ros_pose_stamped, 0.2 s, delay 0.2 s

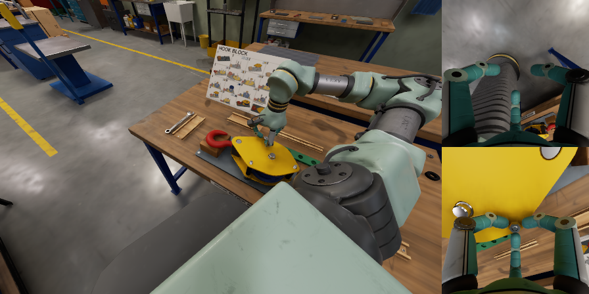R 295 -427 929, 0 0 -100, 74 -67 0, 26, tips 0 -21 132, 18 10 133, -18 11 132. L 415 409 1055, 0 0 -100, 100 9 0, 57, tips 0 36 138, 32 -18 138, -32 -18 138. Base. Head -37 50. Camera 85 -47 1355, 51 -39 -77, -60 -80 0
right_pose: {position: {x: 0.2953, y: -0.4270, z: 0.9287}, orientation: {x: 0.914, y: 0.406, z: -0.001, w: 0.000}}
right_gripper: {position: 0.0258}
right_thumb: {thumb_x: 0.0000, thumb_y: -0.0212, thumb_z: 0.1325}
right_index: {index_x: 0.0180, index_y: 0.0103, index_z: 0.1327}
right_middle: {middle_x: -0.0178, middle_y: 0.0106, middle_z: 0.1324}
left_pose: {position: {x: 0.4148, y: 0.4089, z: 1.0547}, orientation: {x: 0.673, y: 0.739, z: -0.002, w: 0.001}}
left_gripper: {position: 0.0569}
left_thumb: {thumb_x: 0.0000, thumb_y: 0.0363, thumb_z: 0.1379}
left_index: {index_x: 0.0318, index_y: -0.0180, index_z: 0.1381}
left_middle: {middle_x: -0.0318, middle_y: -0.0179, middle_z: 0.1377}
base: {forward: 0.0000, left: 0.0000, turn_left: 0.000}
head: {pan: -0.646, tilt: 0.871}

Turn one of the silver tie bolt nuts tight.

right_pose: {position: {x: 0.2952, y: -0.4273, z: 0.9286}, orientation: {x: 0.900, y: 0.436, z: -0.001, w: 0.000}}
right_gripper: {position: 0.0236}
right_thumb: {thumb_x: 0.0000, thumb_y: -0.0187, thumb_z: 0.1325}
right_index: {index_x: 0.0156, index_y: 0.0089, index_z: 0.1328}
right_middle: {middle_x: -0.0158, middle_y: 0.0092, middle_z: 0.1323}
left_pose: {position: {x: 0.4150, y: 0.4088, z: 1.0547}, orientation: {x: 0.673, y: 0.739, z: -0.002, w: 0.001}}
left_gripper: {position: 0.0566}
left_thumb: {thumb_x: 0.0000, thumb_y: 0.0363, thumb_z: 0.1380}
left_index: {index_x: 0.0318, index_y: -0.0181, index_z: 0.1382}
left_middle: {middle_x: -0.0324, middle_y: -0.0178, middle_z: 0.1379}
head: {pan: -0.645, tilt: 0.871}
